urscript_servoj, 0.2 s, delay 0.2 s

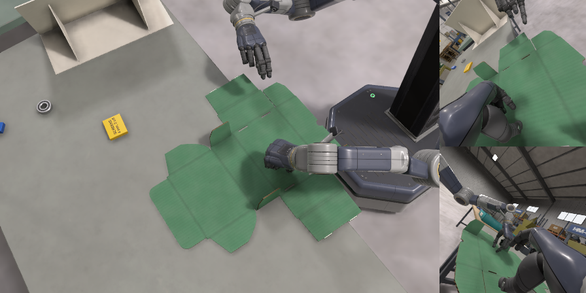R joints 56 49 -42 87 112 -80 -56, 501 -188 891, 26 67 -70, 24 66 72, 62, tips 15 8 125, 24 86 126, 7 86 125, -10 40 66, -21 39 60. L joints 17 79 -57 53 87 -82 -47, 609 51 817, 2 0 -100, -22 98 0, 13, tips 15 -27 124, 15 -66 125, 7 -44 74, -10 -40 66, -21 -39 60. Torso joints 368. Base. Camera 978 465 1989, -20 -42 -88, -83 56 -8
servoj([0.9851, 0.8604, -0.7343, 1.5212, 1.9527, -1.4017, -0.9846]) # right
rq_move(89) # right
set_thumb([0.015, 0.008, 0.125]) # right
set_index([0.024, 0.086, 0.126]) # right
set_middle([0.007, 0.086, 0.125]) # right
set_ring([-0.010, 0.040, 0.066]) # right
set_little([-0.021, 0.039, 0.060]) # right
servoj([0.2993, 1.3786, -0.9970, 0.9301, 1.5220, -1.4362, -0.8231]) # left
rq_move(220) # left
set_thumb([0.015, -0.027, 0.124]) # left
set_index([0.015, -0.066, 0.125]) # left
set_middle([0.007, -0.044, 0.074]) # left
set_ring([-0.010, -0.040, 0.066]) # left
set_little([-0.021, -0.039, 0.060]) # left
set_torso([0.368])
set_base([0.000, 0.000, 0.0000])

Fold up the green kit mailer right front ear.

servoj([1.0879, 0.6353, -0.8112, 1.5998, 1.8808, -1.4608, -1.1037]) # right
set_thumb([0.016, 0.008, 0.125]) # right
set_middle([0.007, 0.087, 0.125]) # right
servoj([0.3010, 1.3430, -1.0106, 0.9321, 1.5128, -1.4161, -0.8260]) # left
rq_move(206) # left
set_thumb([0.024, -0.027, 0.125]) # left
set_index([0.014, -0.077, 0.127]) # left
set_base([0.000, 0.000, -0.0002])
